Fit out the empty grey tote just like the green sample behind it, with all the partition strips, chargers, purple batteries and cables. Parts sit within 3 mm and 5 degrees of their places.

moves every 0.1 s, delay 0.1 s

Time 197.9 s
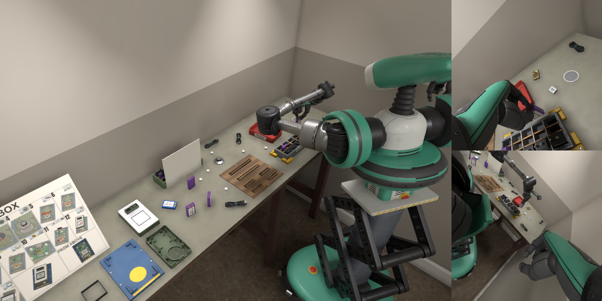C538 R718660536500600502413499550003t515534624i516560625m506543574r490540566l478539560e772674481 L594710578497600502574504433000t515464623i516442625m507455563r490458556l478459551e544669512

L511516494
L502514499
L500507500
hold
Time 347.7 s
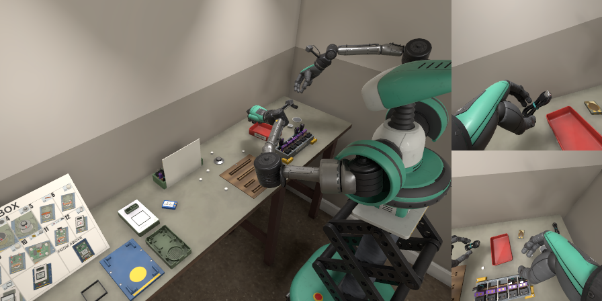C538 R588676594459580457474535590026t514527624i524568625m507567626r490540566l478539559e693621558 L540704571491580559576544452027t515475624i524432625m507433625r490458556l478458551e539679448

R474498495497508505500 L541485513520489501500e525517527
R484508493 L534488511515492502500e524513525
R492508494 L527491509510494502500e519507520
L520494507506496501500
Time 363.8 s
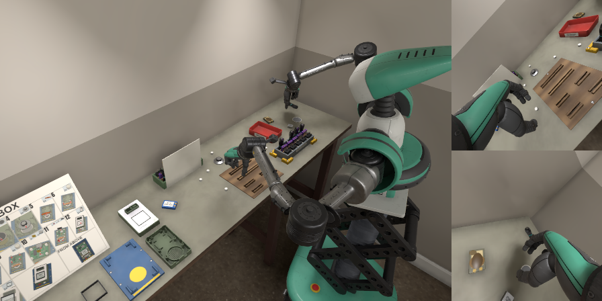C538 R585715627499600500526501597043t515518625i524576625m506576626r490540566l479539560e660637594 L514706480501600499552499414043t515482625i524425625m506424626r490460566l478461559e552661378

R528512551501531499500
R527511548501526500500
R524510543501521500500
R520510535500516500500
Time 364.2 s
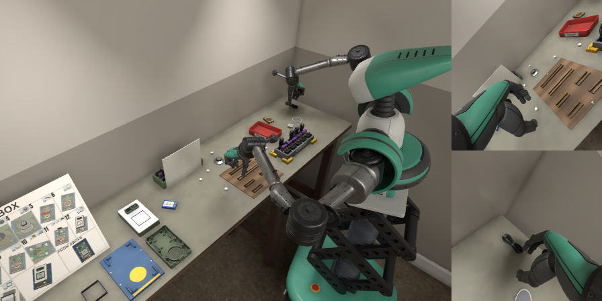C538 R598721651499600500567501575043t515518625i524576625m506576626r490540566l479539560e653642595 L514706480501600499552499414043t515482625i524425625m506424626r490460566l478461559e552661378

R515511527500511500500
R509514516501506500500
R504515507e489504500
R501509502
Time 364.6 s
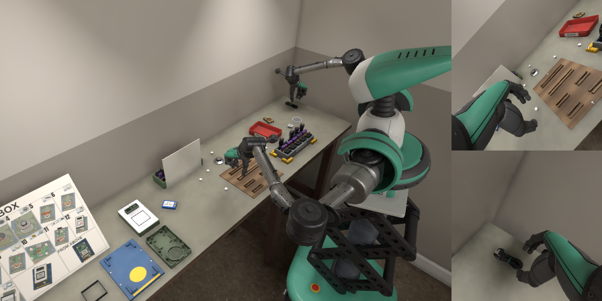C538 R603726658499600500574501567043t515518625i524576625m506576626r490540566l479539560e650645596 L514706480501600499552499414043t515482625i524425625m506424626r490460566l478461559e552661378

hold
hold
hold
R500504500
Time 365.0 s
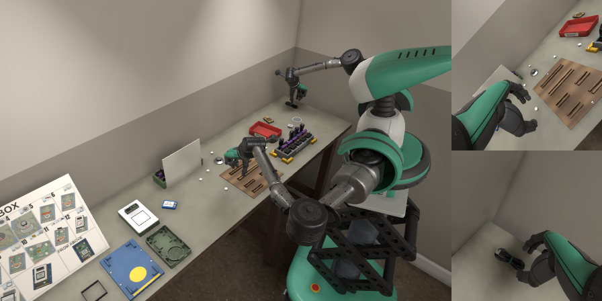C538 R603728659499600500574500567043t515518625i524576625m506576626r490540566l479539560e648645595 L514706480501600499552499414043t515482625i524425625m506424626r490460566l478461559e552660378

R500508500
R499512500
R499513500e492503499
R500512500e491500498
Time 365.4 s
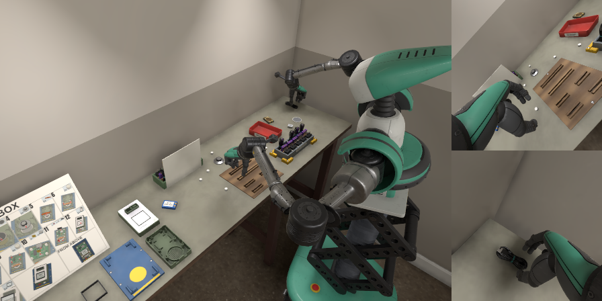C538 R602732659499600500574501567043t515518625i524576625m506576626r490540566l479539560e647646595 L514706480501600499552499414043t515482625i524425625m506424626r490460566l478461559e552660378

R501510500500499500500
R500507500
R501506499
hold
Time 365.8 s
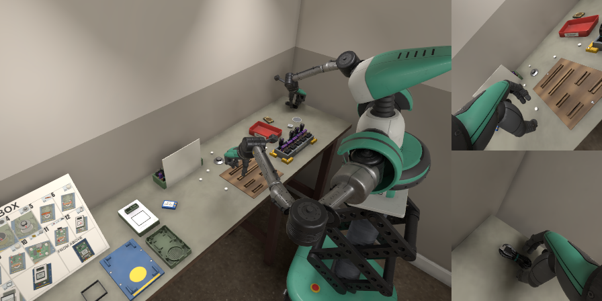C538 R602736659499600500573500568043t515518625i524576625m506576626r490540566l479539560e644647595 L514706480501600499552499414043t515482625i524425625m506424626r490460566l478461559e552661378

R500501500
hold
hold
Rt500505500i500497500m500497500
Rt500507500i500495500m500494500
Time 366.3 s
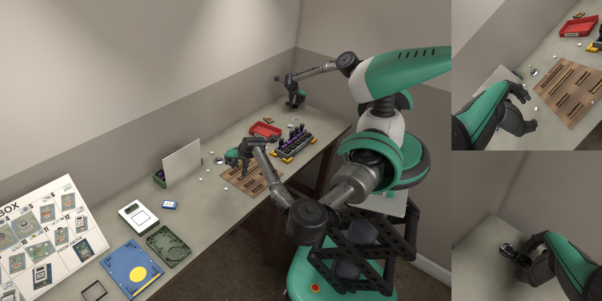C538 R602737659499600500573500568042t515519625i524575625m506576626r490540566l479539560e644647595 L514706480501600499552499414043t515482625i524425625m506424626r490460566l478461559e552661378

hold
Rt500506500i500495500m500494500
Rt500505500i500495500m500494500
Rt501500500i500495500m500494500
